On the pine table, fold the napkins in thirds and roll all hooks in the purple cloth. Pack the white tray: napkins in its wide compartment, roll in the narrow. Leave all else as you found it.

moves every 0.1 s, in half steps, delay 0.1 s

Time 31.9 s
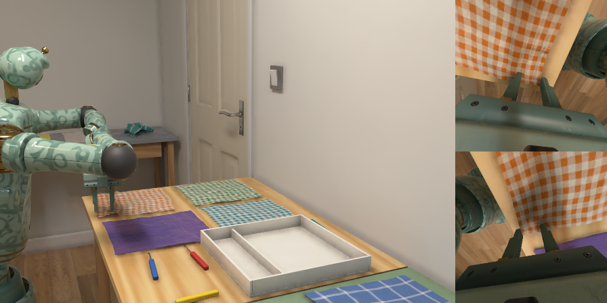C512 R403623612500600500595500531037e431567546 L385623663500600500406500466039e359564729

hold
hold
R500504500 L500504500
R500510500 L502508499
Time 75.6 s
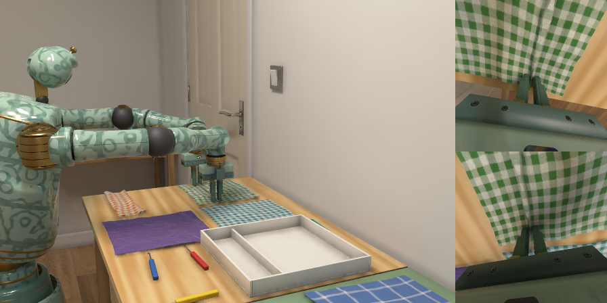C512 R490626647500600500592500539006e450562588 L470626697501600500408501461005e399562708

R500506500500500500497 L500506500
hold
L500506500500500500497
hold
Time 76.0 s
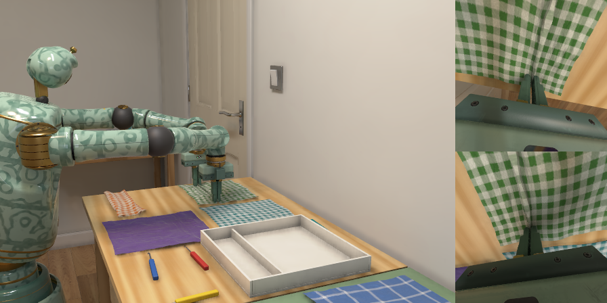C512 R491626647500600500592500539002e450562588 L470626697500600500408500461002e399562708

hold
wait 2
L497506500500500500507
hold
hold
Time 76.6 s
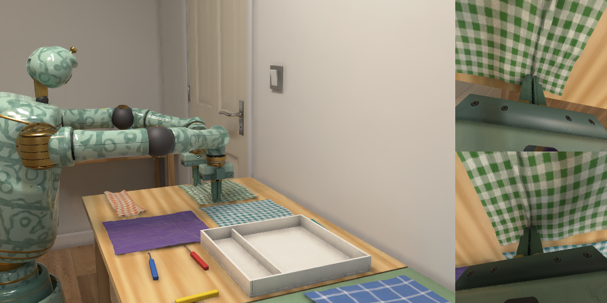C512 R491626647500600500592500539002e450562588 L470626697501600500408501461002e399562709

L500506500
hold
hold
R496486498 L496488498
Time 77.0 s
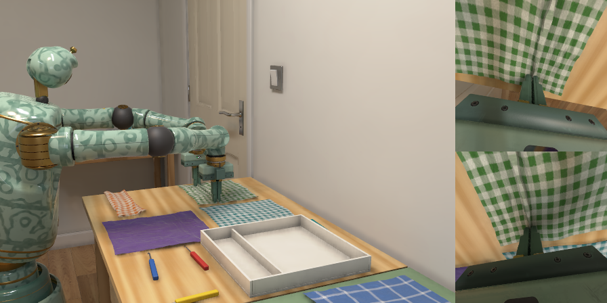C512 R490626647500600500592500539002e450562588 L470626697501600500408501461002e399562709

R492468496 L490470497
R488454494 L486454495
R485452494 L484452492
R487456493 L484454492
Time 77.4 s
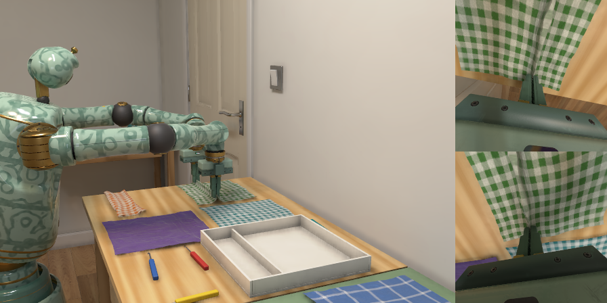C512 R489619646500600500592500539002e451557585 L468619696501600500408501461002e397557712

R485458491 L484458492
R481456492 L482456493
R481456492 L479456493
R481458492 L478458492
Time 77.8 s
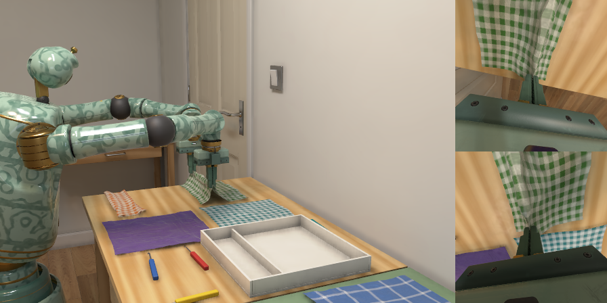C512 R485610645500600500592500539002e451551581 L464610694501600500408501461002e395550715

R480460490 L478460492
R476458488 L476458488
R473456488 L470454488
R468454484 L465452487
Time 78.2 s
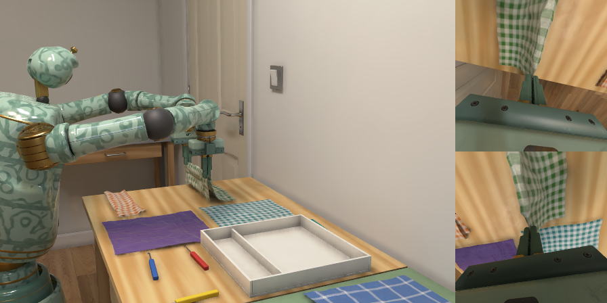C512 R481601643500600500592500539002e451546576 L460601692501600500408501461002e391544719

R462450484 L462452484
R461452482 L461452482
R461454482 L459454483
R462460484 L463460485
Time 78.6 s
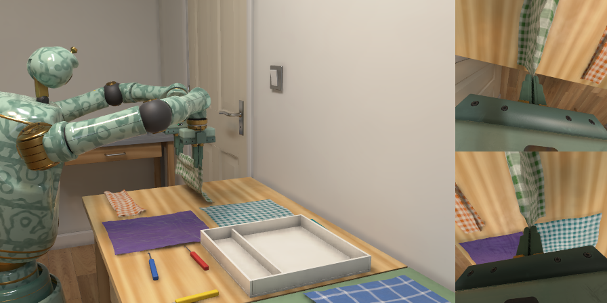C512 R473591639500600500592500539002e450540570 L452591689501600500408501461002e386538722

R466466486 L467466487
R476474488 L475474491
R484482492 L482484493
R492492496 L492492496
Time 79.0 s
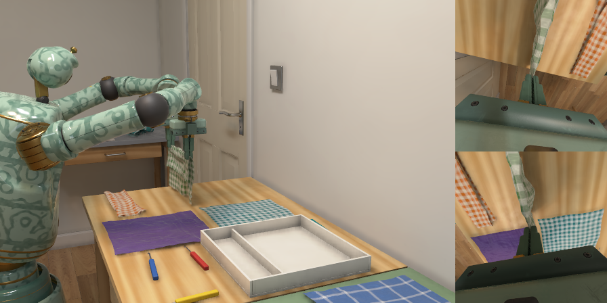C512 R467585637500600501592500539002e449536567 L446585687501600500408501461002e384535724

hold
hold
hold
R503502500 L502502503
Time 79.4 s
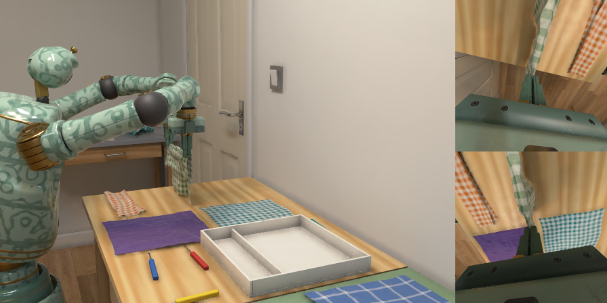C512 R467584636500600500592500539002e449536567 L445584686500600500408500461002e384534724

R508504504 L508504504
R515510506 L516510508
R519512508 L520512510
R522514508 L523514510
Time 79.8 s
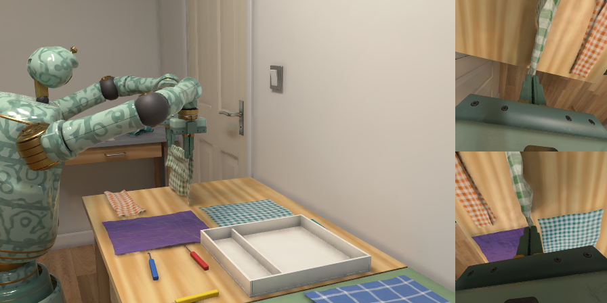C512 R469586638500600500592500539002e449537569 L448586687500600500408500461002e385536722

R523516510 L523516510
R522516508 L520516510
R521516507 L519516508
R519516508 L519514508500500500500
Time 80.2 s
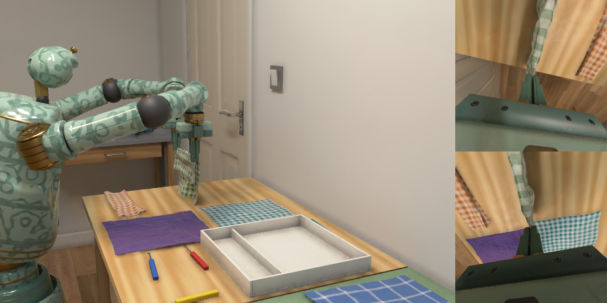C512 R474589640499600500592500539002e450539572 L453589690500600500408500461002e388538720

R519516508 L519516508
R520516510 L520518510
R520518510 L519518508
R521520507 L519518508
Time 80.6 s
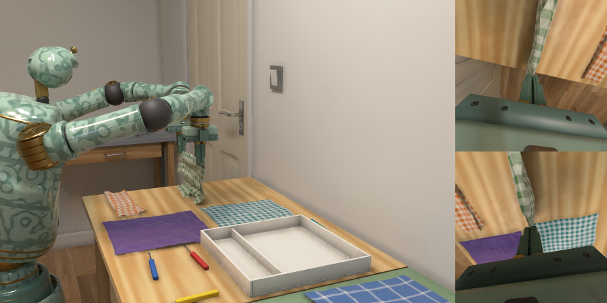C512 R478593642499600500592500539002e450542576 L457593691500600500408500461002e390541718

R521520507 L520520510
R519520508 L520520510
R520520510 L520520510
R522520508 L520522510
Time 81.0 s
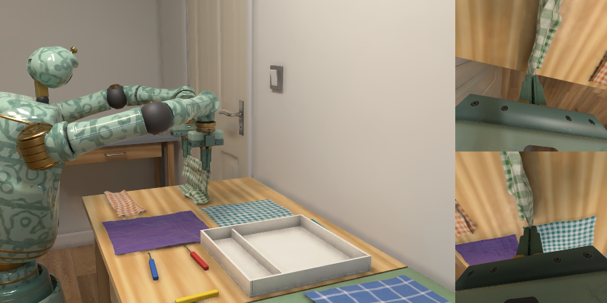C512 R483598643499600500592501539002e450545580 L462598693500600499408500461002e393544715

R522522508 L522522508
R520524510 L522524508
R522524508 L520524510
R522526508 L520524510
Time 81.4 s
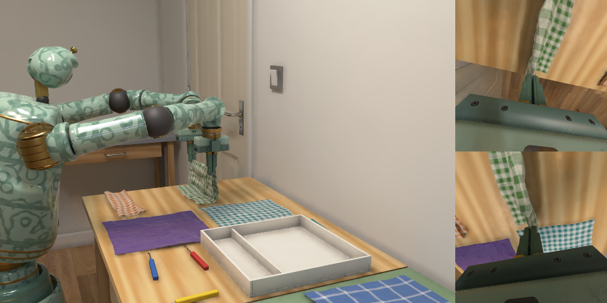C512 R488603646500600500592500539002e450549585 L466603695500600499408500461002e396548711

R519524508 L519524508
R512514506 L512514506
L504504502
hold
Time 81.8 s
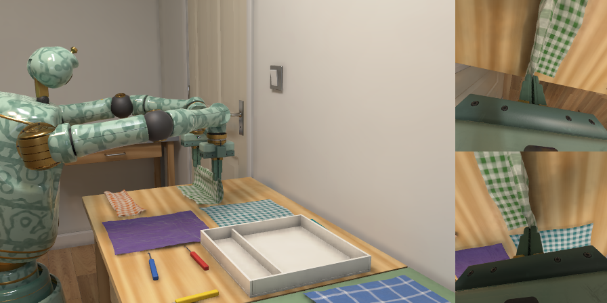C512 R491607647500600500592500539002e449551589 L470607697500600499408500461002e398551708

hold
hold
R495502496502500493500 L493500498505500494500
R488502494505500486500 L486500495507500487500
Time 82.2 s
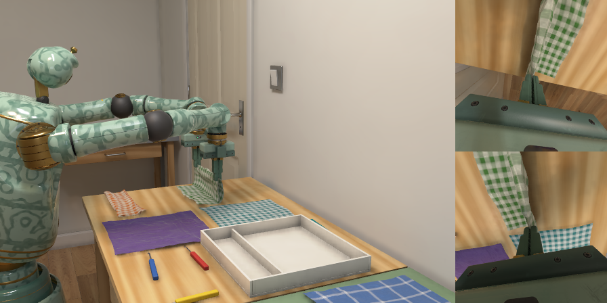C512 R491607647500600500592500539002e450551587 L470607697500600500408500461002e398550709

R484500492507500482500 L484498492507500482500
R482500493508500481500 L484500492507500482500
R482504493509500483500 L484502495508500481500
R484506492509498483500 L482504493508500481500
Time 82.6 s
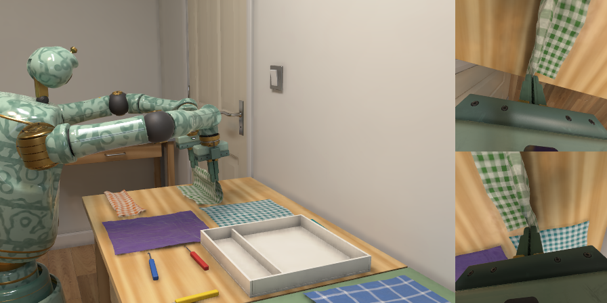C512 R488608646513599505591486539002e452550576 L467608696513599506409514461002e392549719

R481506492508498481500 L481504492507500479500
R481508492510500480500 L481506492508500478500
R481508492510500480500 L481508492510500480500
R481508492510500480500 L481510492508500481500
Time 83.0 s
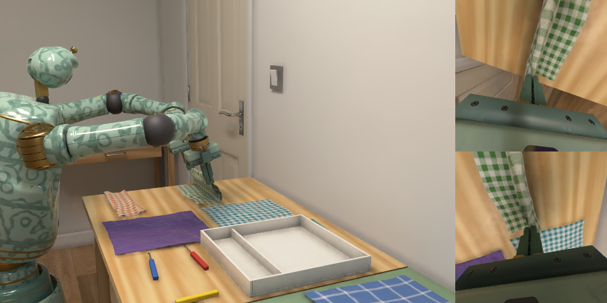C512 R485610644527595512588470538002e453552567 L463609694528595512413531463002e387549726

R481510492508500478500 L482512493508500481500
R482512493508500478500 L482514493510500480500
R485512494510500480500 L485514494510500480500
R487514493508500481500e501518479 L486514495507500479500
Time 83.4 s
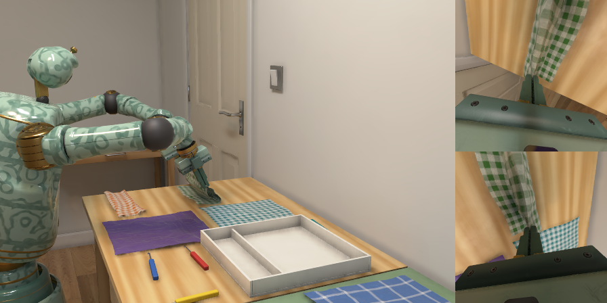C512 R481612643542589518582454535002e453553562 L460612693542589518418546465002e384550730

R486516495508500481500 L488516494507500479500
R486518495508500481500 L486518495510500480500
R488518494508500481500 L488518494510500480500
R489520496508500481500 L488520494508500481500
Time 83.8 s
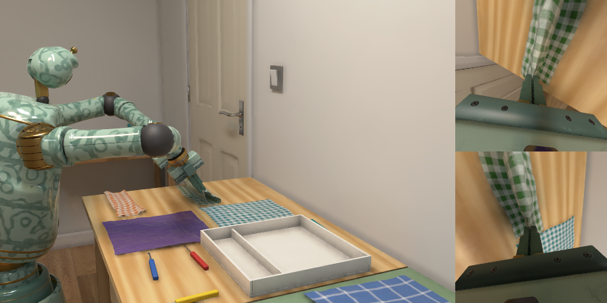C512 R479616642554581523574441532002e453557559 L457616692555580523426559468002e382552732

R490522497510500480500e500512500 L489522496508500481500
R490522497509500483500e498476514 L490522497508500481500
R493514498504500489500e498464517 L493514498e505502496
R496502498e500478510
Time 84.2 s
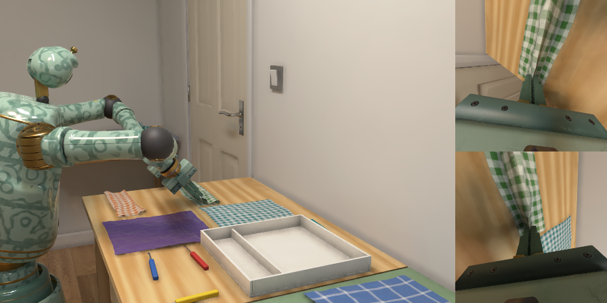C512 R477621641564572528566430528002e453554561 L455620691565571528435570472002e383555731

R499500498500500500500e500494500
hold
hold
hold
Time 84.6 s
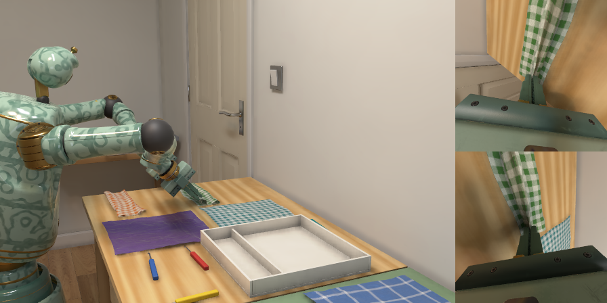C512 R477621641565571528565430528002e453554561 L455620691565571528435571472002e383554731

hold
R499498498500500500507 L499498498500500500510
R499496498500500500514 L499498498500500500514
R496496498498500501500 L497496500
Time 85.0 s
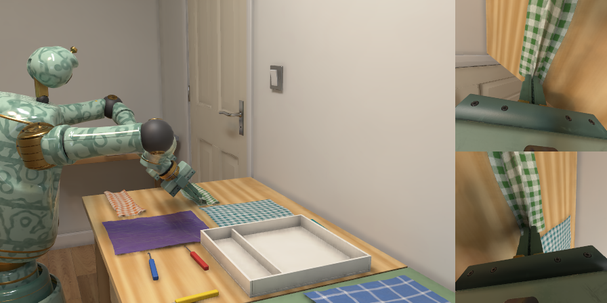C512 R477621641565571528565430528016e453554561 L455620691565571528435570472016e383554731

R496496498498500504506 L496496498500500503506
R496496498 L496496498498500504500
R496496498500500503505 L495494496498500504505
R492494496498500504500 L490492497498500504500
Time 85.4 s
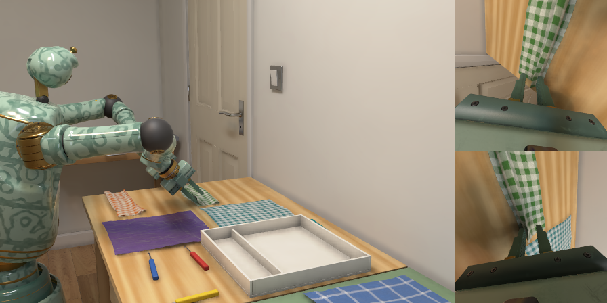C512 R476620640563573527567431529027e453553560 L455620690563572527433569471027e383553731

R488490494496500505505 L488490494499500506504
R482486493498500507500 L484486492498500507500
R480482490496500508503 L481482492496500508504
R480480490496500508500 L478480492496500508500
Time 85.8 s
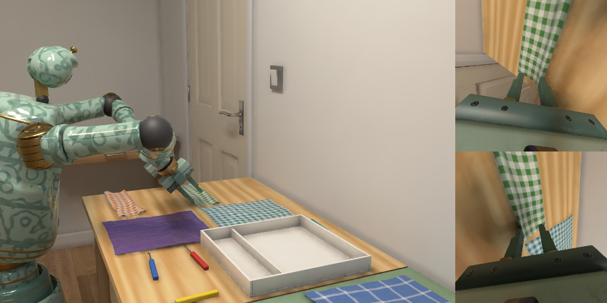C512 R473618639560576526570435530035e452550559 L452618689560576526431565470035e382551732

R480480490495500509500 L478480492495500509500
R482480493496500511500 L484478492496500511500
R486480495494500512500 L486480495496500511500
R492480496494502512500 L492480496495500514500
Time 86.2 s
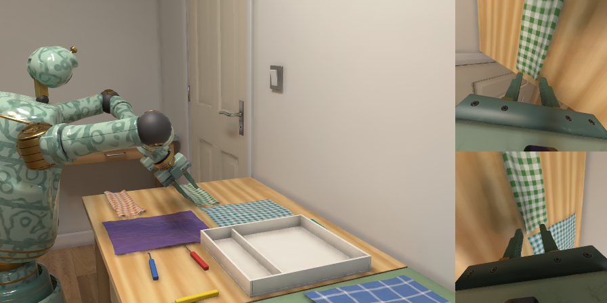C512 R469614638554581523574441532035e452547558 L448614688555581523426559468035e380548732

R495480496494502515500 L496480498494500515500
R496480498492500516500 L496480498492500516500
R496480498493500518500 L496480498492500516500
R496480498492500519500 L496480498492500519500
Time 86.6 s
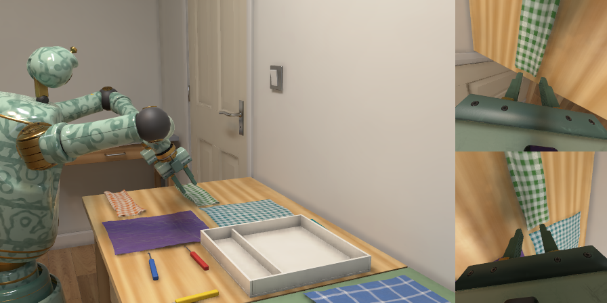C512 R468610637545587519580452534035e451544558 L447610687545587519420549466035e380545732

R498482497490500520500 L496480498492500522500
R499482498490500523500 L497482500491500525500
R499480498488500524500 L498482501490500526500
R499478498488500527500 L499480498488500527500
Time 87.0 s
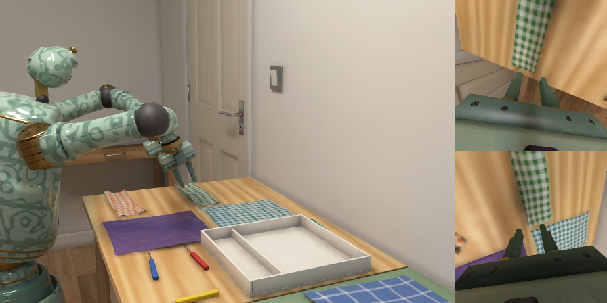C512 R468606637530595513587468537035e451542560 L447606687530594513413533463035e381543731

R499480498490500526500 L499480498488500524500
R498488501492500516500 L499486498494500515500
hold
hold
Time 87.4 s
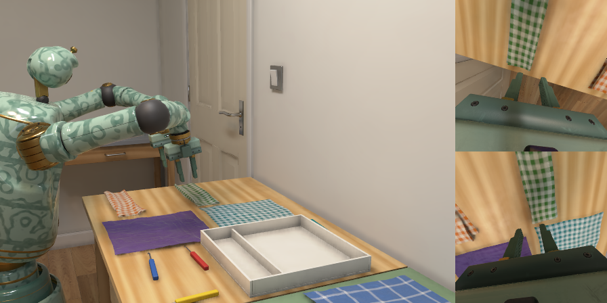C512 R468603637515599506591483539035e450541563 L447603687516598507409518462035e382542729

L499498498500500500500
hold
hold
B500494500
R499498498 B500483500
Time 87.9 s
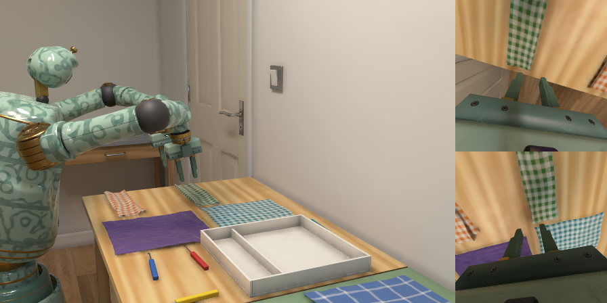C512 R468603637516599506591483539035e451541562 L447603687516598507409518462035e383542728

B500471500
B500460500
B500451500
B500444500
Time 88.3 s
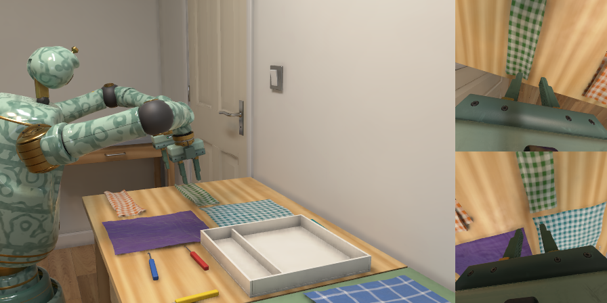C512 R473603625516599506591483539035e457540548 L452603674516598507409518462035e389542713

B501439500
B501436500
B500436500
B500438500
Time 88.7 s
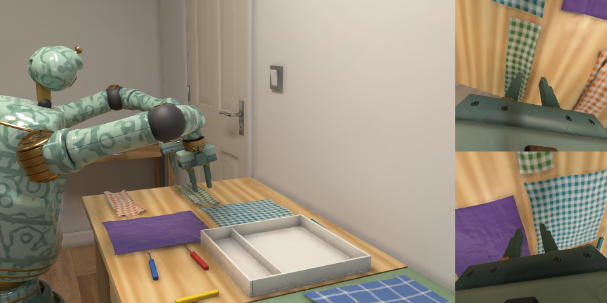C512 R484603600516599506591483539035e468540523 L462603650516598507409518462035e399542689

B500443500
B500449500
B500458500
B500468500
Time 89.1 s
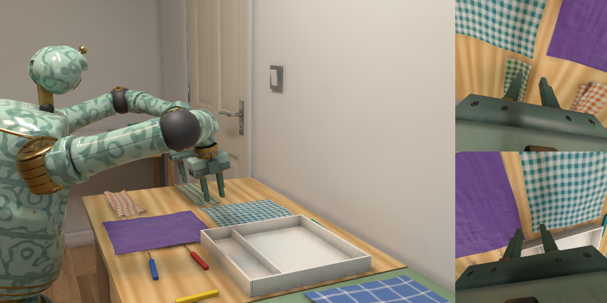C512 R493603579516599507591483539035e476541503 L472603628516598507409518462035e408542669

B500480500
B500491500
hold
hold
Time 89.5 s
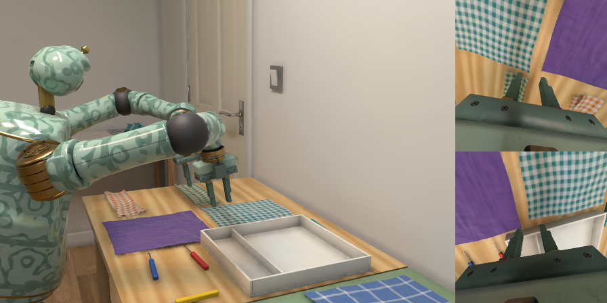C512 R496603572516599507591483539035e478541498 L475603622516598507409518462035e410542664

hold
hold
hold
hold
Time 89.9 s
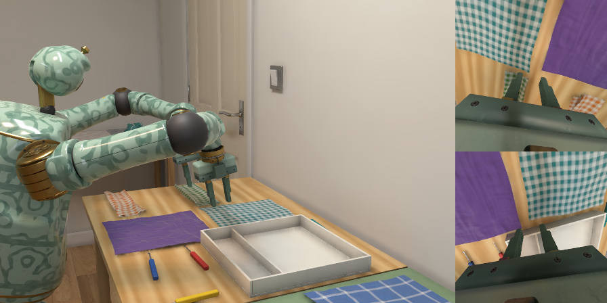C512 R496603572516599506591483539035e478540498 L474603622516598507409518462035e410542664

R523510510498502504503 L526510510496502505503
R547520522496502511500 L553520522496502511500
R557528524495502514500 L562528528495502514500
R553526522494502512500 L558526526496502511500
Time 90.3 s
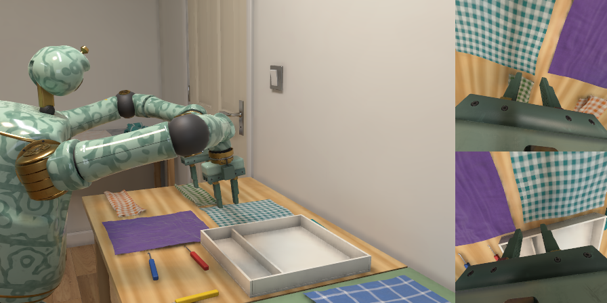C512 R504607576509600504592490538038e479544505 L483606626509599504408510462038e415545659

R546522520495502509500 L550524522496502511500
R540524519496502508500 L544524521496502508500
R537526515498502507500 L539526518498502507500
R530526512499502506500 L534526514499500506500
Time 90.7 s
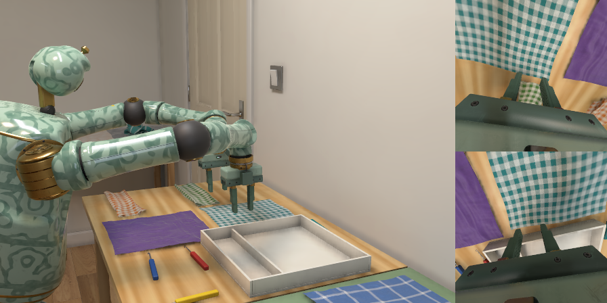C512 R513612580502600501593498537038e479549516 L493612630502600501407502463038e423550650

R523524510 L526526510498500504500
R516524508498500501500 L519524508
R509524505 L512526506
R504524502 L507526502
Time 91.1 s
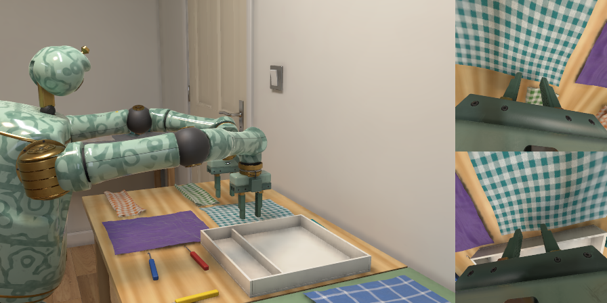C512 R517618582500600500593500537038e478553522 L498618632500600499407500463038e427556643

R503526500 L504526502
R503526500 L504526502
R501526502 L501526502
R500524500 L500524500
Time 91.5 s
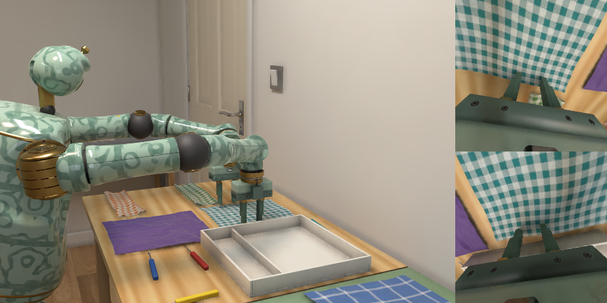C512 R518624582500600500593500537038e478557523 L499624633500600500407500463038e428559642

R500512500 L500514500
hold
hold
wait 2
R497502500 L499502498
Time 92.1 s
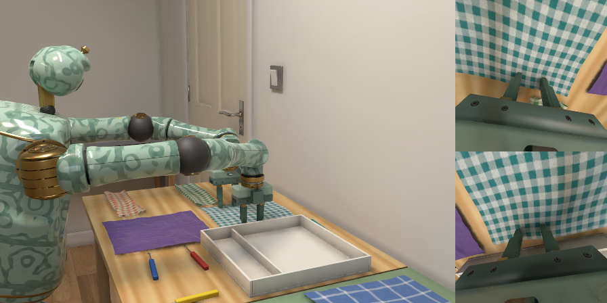C512 R518625582500600500593500537038e478558523 L499626633500600500407500463038e428561642

R497504500 L499504498
R500506500 L498506501
R500506500501500502497 L498506501500500500497
hold
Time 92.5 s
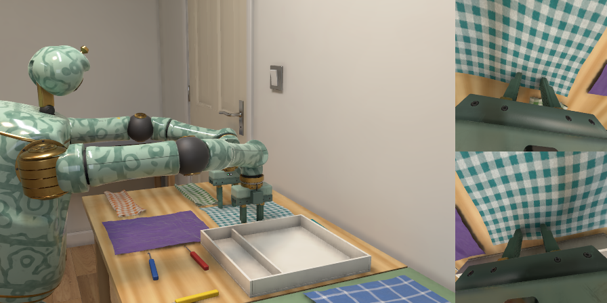C512 R518625582500600500593500536035e478559523 L499626633501600500407501463035e428561642

R500506500500500500497 L500506500498500501497
hold
R499506498498500501497 L500506500500500500497
hold
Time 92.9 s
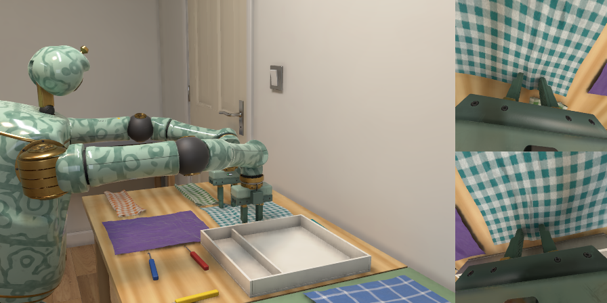C512 R518625582500600500593500536030e478559524 L499626633501600500407501463029e428561642

R500506500500500500497 L499506498501500502497
hold
R499504498500500500497 L500506500498502501497
hold
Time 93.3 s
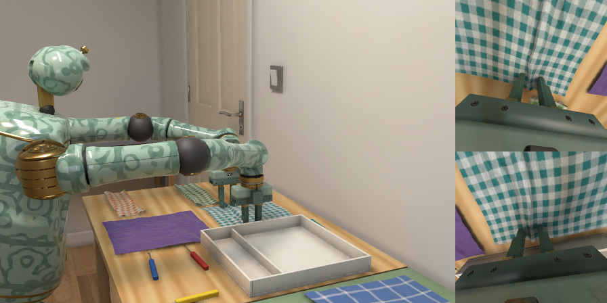C512 R518625582501600500593499536024e478558523 L499626633500600500407500464023e428561641

R500504500500500500497 L499504498500500500497
R500506500
R500506500498500501497 L497506500500500500497
L497506500498500501500
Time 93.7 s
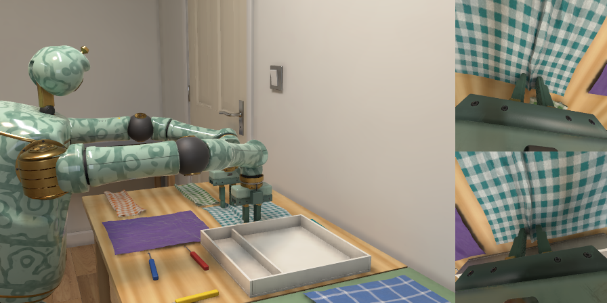C512 R518626582500600500593500536018e478558524 L499626633501600500407501464017e428561642

R500506500501500502497 L500506500498500501497
hold
R499506498500500500497 L500506500500500500497
hold
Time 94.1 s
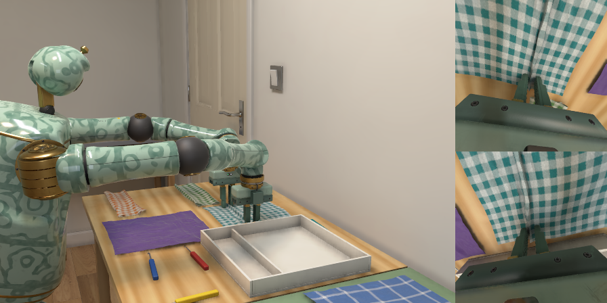C512 R518625582500600500593500536012e478559523 L499626633500600500407500464012e428561641

R500504500500500500497 L497506500500500500497
hold
R500506500500500500497 L500506500498500501497
hold
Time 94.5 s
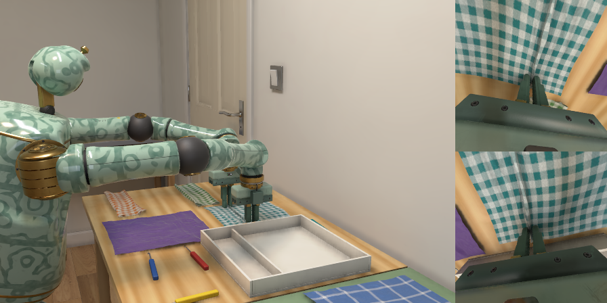C512 R518626582501600500593499536002e478558523 L499626633501600500407500464002e428561642

R499506498498500501497
hold
hold
R500506500500500500507
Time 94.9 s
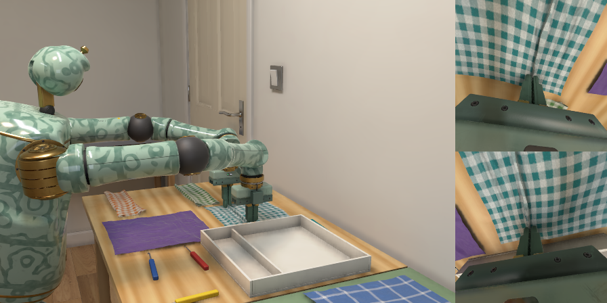C512 R518626582500600500593500536002e478558524 L499626633500600500407500464002e428561641

hold
hold
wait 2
R499488498 L496486498
R496470498 L492468496
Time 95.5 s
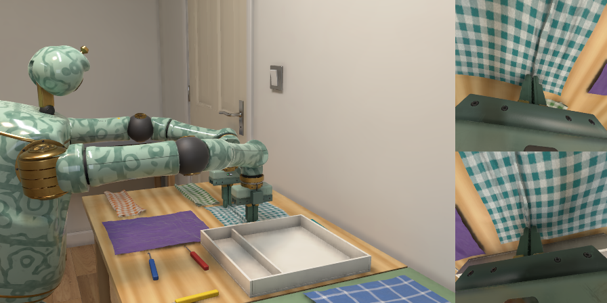C512 R518625582500600500593500536002e478558523 L499625633500600500407500464002e428560642

R495454496 L489454496
R492452496 L485452494
R491456495 L486454495
R492458496 L486456495
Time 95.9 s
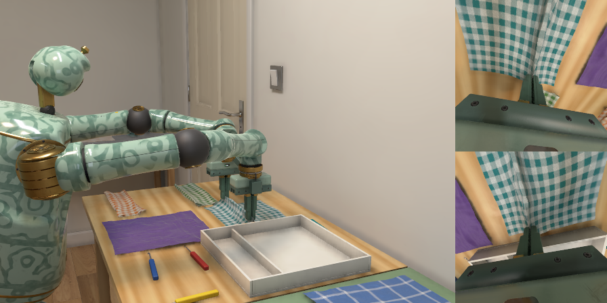C512 R517616581500600500593500536002e478552521 L496616632500600500407500464002e425554646

R489458496 L485458494
R488458494 L484458492
R488458494 L484458492
R488458494 L482458493
